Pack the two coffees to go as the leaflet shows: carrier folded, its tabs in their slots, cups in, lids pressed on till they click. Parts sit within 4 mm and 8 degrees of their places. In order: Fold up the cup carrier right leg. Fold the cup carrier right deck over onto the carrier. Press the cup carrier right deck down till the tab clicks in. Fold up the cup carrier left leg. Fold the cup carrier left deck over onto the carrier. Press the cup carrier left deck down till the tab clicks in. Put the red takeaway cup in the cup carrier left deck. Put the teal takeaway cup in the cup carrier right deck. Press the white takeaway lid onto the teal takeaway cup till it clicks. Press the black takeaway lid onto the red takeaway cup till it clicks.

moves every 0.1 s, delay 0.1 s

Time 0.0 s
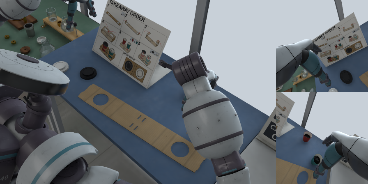C547 R553706434500600500568500573119t521486652i530630654m506630655e566703317 L434698544499600500432499427119t522514652i530370654m506370654e319703529

hold
B498498501
B494493503
B488486506
B482478508
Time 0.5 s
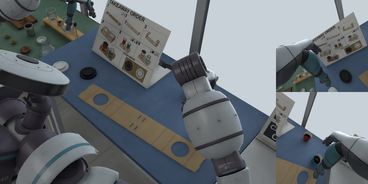C547 R553706433500600499568501574119t521486652i530630654m506630655e566703315 L433699542499600499433499426119t522514652i530370654m506370654e318703524

B477472510
B474468512
B472466513
B472466514
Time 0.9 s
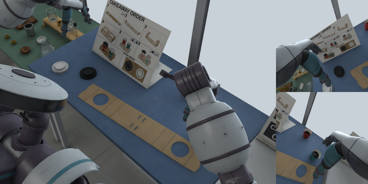C547 R553706422500600500565500576119t521486652i530630654m506630655e569703307 L430698528499600500435499424119t522514652i530370654m506370654e316703511

B472467513
B474469512
B478473511
B483478509
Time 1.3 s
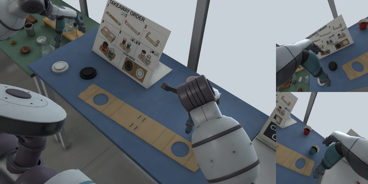C547 R553705410500600500562500578119t521486652i530630654m506630655e574703295 L427698511499600500438500422119t522514652i530370654m506370654e313703489

B488485506
B493492503
hold
hold
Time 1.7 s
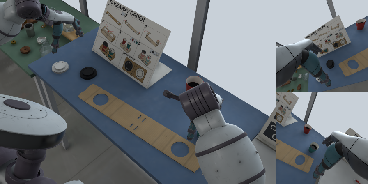C547 R554706405500600500561500579119t521486652i530630654m506630655e576703290 L425698504499600500439500421119t522514652i530370654m506370654e312703479

hold
hold
hold
hold
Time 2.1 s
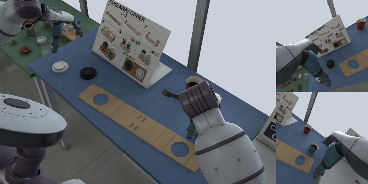C547 R553706406500600500561500579119t521486652i530630654m506630655e576703290 L425698505499600500439499421119t522514652i530370654m506370654e311703479

hold
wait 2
Li499500500m500510500
Li496500500m500536493
Li493500499m501563468
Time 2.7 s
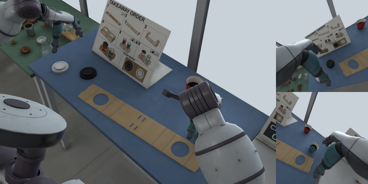C547 R553706406500600500561500579119t521486652i530630654m506630655e576703290 L425698505499600500439499421119t522514652i529370654m506376654e312703479

Li493500499m502559448
Lm503536449
hold
hold
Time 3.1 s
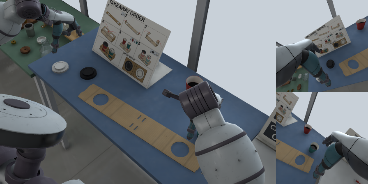C547 R553706406500600500561500579119t521486652i530630654m506630655e576703290 L425698505499600500439499421087t522514652i522371653m508444600e312703479

Lm500501496
hold
hold
Ri499500500m500497500
Ri497500500m500476497
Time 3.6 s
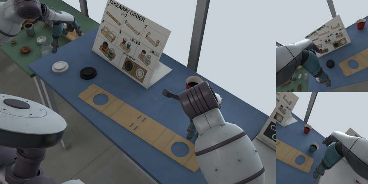C547 R553706406500600500561500579119t521486652i530630654m506630654e576703290 L425698505499600500439499421086t522514652i522371653m508445593e312703479

Ri494500499m501442479
Ri493500499m502432450
Rm502453445
Rm502482462
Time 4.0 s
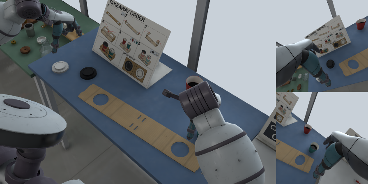C547 R553706406500600500561500579089t521486652i523629653m507562619e576703290 L425698505499600500439499421086t522514652i522371653m508445593e312703479

hold
Rm500499495
Rm500500498
hold
hold
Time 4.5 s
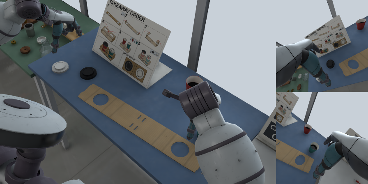C547 R553706406500600500561500579085t521486652i522629653m508554593e576703290 L425698505499600500439499421086t522514652i522371653m508445593e312703479

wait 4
R499501500500500501500
R498504499500499503500
R496507498501499505500
R493510496501499508500
R491512494501498511500
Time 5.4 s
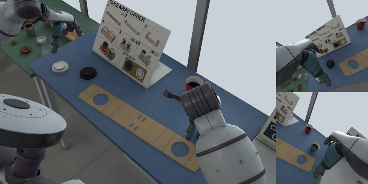C547 R552707405496600500560502580085t521486652i522629653m508554593e576704288 L425698505499600500439499421086t522514652i522371653m508445593e311703479

R488514493502498515500
R486514493502498517500
R484513491503499520500
R481511490503500522500
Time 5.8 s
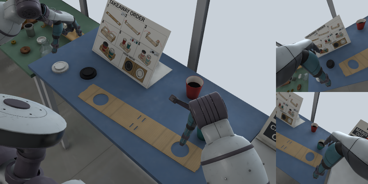C547 R547713403477597501557512581085t521486652i522629653m508554593e574706280 L425698505499600500439499421086t522514652i522371653m508445593e311703479

R480507489504501524500
R480502490505503526500
R482498490505505528500
R484493491505506529500
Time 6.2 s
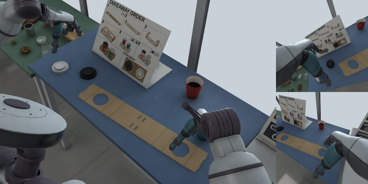C547 R537715399446584507551527582085t521486652i522629653m508554593e570707268 L425698505500600500439499421086t522514652i522371653m508445593e311703479

R487487492506508530500
R492482494506510530500
R498478496506512530500
R504475498505514529500
